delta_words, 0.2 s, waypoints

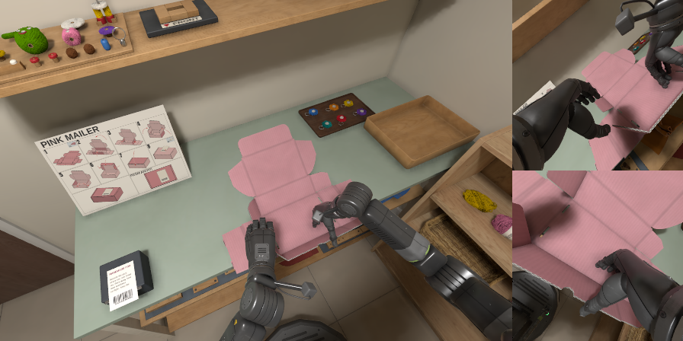R 189 785 325, 8 92 -39, -41 38 83, 88, tips 17 -11 123, 21 90 128, 4 94 125, -12 94 121, -28 95 107. L 1 688 262, 0 89 46, 0 46 -89, 60, tips 15 -9 125, 21 -84 125, 4 -84 125, -12 -85 122, -28 -87 109. Base. Camera 1640, -4 80 60, 100 4 0

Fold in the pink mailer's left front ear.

R down 5 near 1 tipaway 0 close 14t498506502i500506498m500502500r500500500l500500500 L right 0 tipaway 0 open 1t500500500i500500500m500500500r500500500l500500500 B500500500
